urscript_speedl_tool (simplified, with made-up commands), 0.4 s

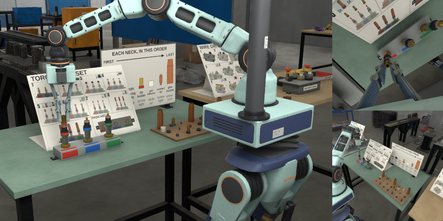R -362 432 1438, 0 100 -1, 96 0 29, 13. Base. Camera 586, 0 28 96, 100 0 0

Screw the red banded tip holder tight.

speedl(in_tool([0.000, -0.001, 0.000, 0.01, -0.01, 2.07]), a=5)
rq_move(255)
set_base([0.000, 0.000, 0.000])
